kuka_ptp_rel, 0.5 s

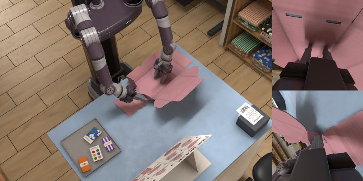R joints 17 44 37 74 81 48 -56, 549 -167 62, 39 65 -65, -34 -56 -76, 0. L joints -13 49 23 79 46 30 65, 493 7 19, 2 -37 -93, 100 5 0, 40. Torso joints 728. Base. Camera 1338 -720 1584, -46 31 -83, 63 77 -7

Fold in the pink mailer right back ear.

R: PTP_REL {A1 -7.70, A2 -4.05, A3 4.83, A4 2.68, A5 10.13, A6 -3.30, A7 -4.47}
R: GRIP(0.2)
L: GRIP(40.6)
